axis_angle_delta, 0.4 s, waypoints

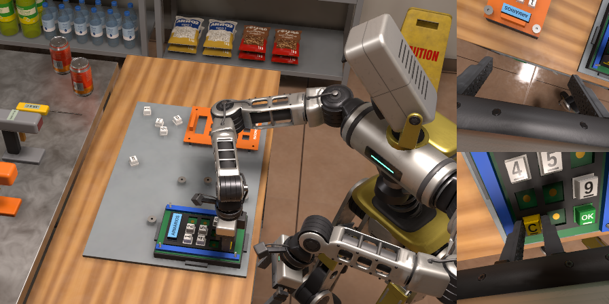R 440 -186 55, 0 0 -100, -72 -70 0, 25. L 540 64 234, 33 -27 -90, -64 -77 0, 110. Base. Camera 1146 654 1472, -45 -55 -70, -79 61 3

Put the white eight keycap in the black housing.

right position: 0.1 -1.6 3.3; rotation: 0.93 0.36 0.00 0.1
left position: 0.0 0.0 0.0
base: 0.0 0.0 0.0
